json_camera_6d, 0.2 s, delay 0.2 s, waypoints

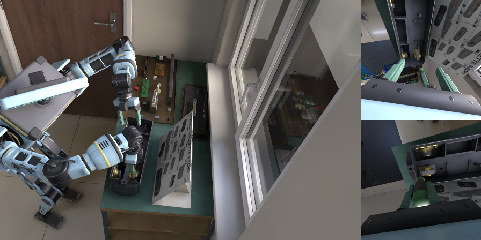R -221 205 1452, -12 66 75, 3 -75 66, 29. L -238 12 1520, 12 91 40, 94 2 -34, 80. Base. Camera 1461, 13 -65 -75
{"right": {"position": [-0.221, 0.205, 1.452], "rotation": [-0.993, -0.097, -0.072, 0.025, -0.749, 0.662], "gripper": 0.029}, "left": {"position": [-0.238, 0.012, 1.520], "rotation": [0.313, -0.422, 0.851, 0.942, 0.022, -0.335], "gripper": 0.080}, "base": [0.000, 0.000, 0.000]}

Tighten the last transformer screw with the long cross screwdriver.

{"right": {"position": [-0.221, 0.207, 1.454], "rotation": [-0.705, -0.580, 0.408, 0.700, -0.478, 0.531], "gripper": 0.000}, "left": {"position": [-0.237, 0.012, 1.521], "rotation": [0.312, -0.413, 0.856, 0.943, 0.029, -0.331], "gripper": 0.080}, "base": [0.000, 0.000, 0.000]}
